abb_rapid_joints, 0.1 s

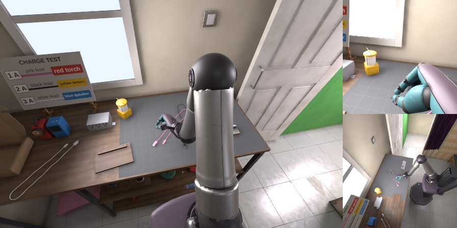R joints 8 39 2 127 -32 -50 48, 539 69 151, 33 55 -77, 94 -20 27, 0, tips 15 39 125, 16 53 126, 7 44 72, -10 41 64, -21 40 58. Torso joints 703. Base. Camera 19 133 808, 65 -18 -74, -26 -97 0
MoveAbsJ [8.1,38.8,1.8,127.3,-31.7,-50.5,47.7], vmax, fine, tool0;
g_MoveTo 0.0;
Set_thumb [14.8,38.7,124.5];
Set_index [16.3,53.3,125.9];
Set_middle [6.5,43.8,71.8];
Set_ring [-9.9,40.5,64.1];
Set_little [-21.0,39.6,58.1];
Set_torso [703.4];
Set_base [0.0,0.0,0.0];

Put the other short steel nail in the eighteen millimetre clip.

MoveAbsJ [13.8,38.9,-1.3,127.6,-33.0,-52.1,49.4], vmax, fine, tool0;
Set_thumb [15.0,41.1,123.9];
Set_index [16.9,50.8,125.8];
Set_middle [6.5,43.8,71.7];
Set_ring [-10.0,40.6,63.9];
Set_little [-21.5,39.5,58.6];
